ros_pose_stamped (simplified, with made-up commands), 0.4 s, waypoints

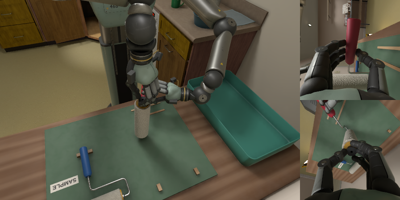R 566 -84 242, 3 0 -100, 82 57 2, 21, tips 0 -15 144, 23 10 144, 0 23 148, -23 10 144. L 443 -20 126, -45 -89 -4, 3 3 -100, 21, tips 0 22 144, 23 -17 146, 0 -17 146, -23 -17 146. Base. Camera 949 -224 677, -62 27 -74, 37 93 3
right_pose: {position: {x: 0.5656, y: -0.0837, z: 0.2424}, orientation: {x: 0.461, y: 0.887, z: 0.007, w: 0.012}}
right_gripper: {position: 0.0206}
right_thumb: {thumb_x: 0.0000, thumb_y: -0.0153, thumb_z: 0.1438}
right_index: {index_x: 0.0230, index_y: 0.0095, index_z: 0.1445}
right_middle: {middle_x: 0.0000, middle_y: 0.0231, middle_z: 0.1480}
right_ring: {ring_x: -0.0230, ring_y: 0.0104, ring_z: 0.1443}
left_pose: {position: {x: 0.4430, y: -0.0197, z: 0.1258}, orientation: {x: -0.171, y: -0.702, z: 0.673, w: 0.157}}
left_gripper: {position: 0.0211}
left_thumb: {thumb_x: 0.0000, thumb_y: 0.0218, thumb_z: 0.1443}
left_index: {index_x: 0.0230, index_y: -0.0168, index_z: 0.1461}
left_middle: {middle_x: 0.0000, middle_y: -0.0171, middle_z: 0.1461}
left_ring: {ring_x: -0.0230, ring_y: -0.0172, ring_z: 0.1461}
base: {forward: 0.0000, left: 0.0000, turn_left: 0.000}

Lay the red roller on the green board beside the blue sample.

right_pose: {position: {x: 0.5645, y: -0.0819, z: 0.2414}, orientation: {x: 0.722, y: 0.691, z: 0.006, w: 0.020}}
right_gripper: {position: 0.0065}
right_thumb: {thumb_x: 0.0000, thumb_y: -0.0043, thumb_z: 0.1398}
right_middle: {middle_x: 0.0000, middle_y: 0.0069, middle_z: 0.1429}
left_pose: {position: {x: 0.4430, y: -0.0197, z: 0.1258}, orientation: {x: -0.168, y: -0.703, z: 0.671, w: 0.162}}
left_gripper: {position: 0.0068}
left_thumb: {thumb_x: 0.0000, thumb_y: -0.0095, thumb_z: 0.1283}
left_index: {index_x: 0.0230, index_y: -0.0007, index_z: 0.1400}
left_middle: {middle_x: 0.0000, middle_y: 0.0011, middle_z: 0.1388}
left_ring: {ring_x: -0.0230, ring_y: 0.0016, ring_z: 0.1384}
base: {forward: 0.0001, left: 0.0003, turn_left: 0.001}
